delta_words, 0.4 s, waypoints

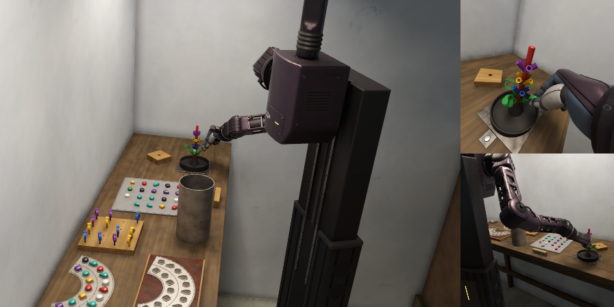R -19 804 1844, -45 89 6, -22 -17 96, 0, tips 12 34 105, 14 44 106, 6 36 58, -8 35 51, -18 34 46. Base. Camera 1740, 4 41 91, 100 -10 0

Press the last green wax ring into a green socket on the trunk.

R left 6 down 7t501507498i501495498m500500501r500500500l500500500 B500500500
